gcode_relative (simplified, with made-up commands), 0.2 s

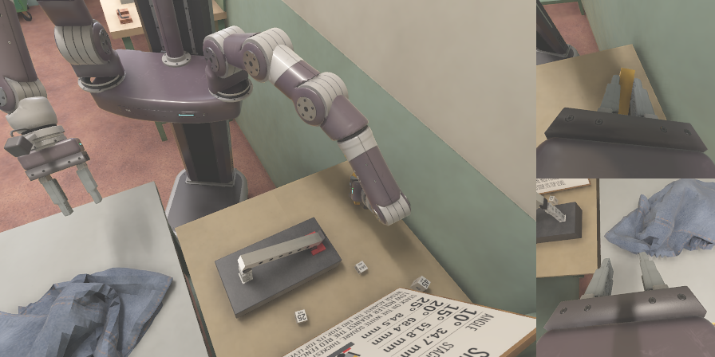R 482 -52 205, 55 38 -74, 56 -83 -1, 46. L 263 583 47, -76 -1 -65, -2 100 1, 22. Base. Camera 749 323 701, -59 -1 -81, -6 100 4

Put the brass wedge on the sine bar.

T2 G91 G1 X9.7 Y-6.9 Z32.0 A-0.5 B-1.2 C-4.1 S0.0
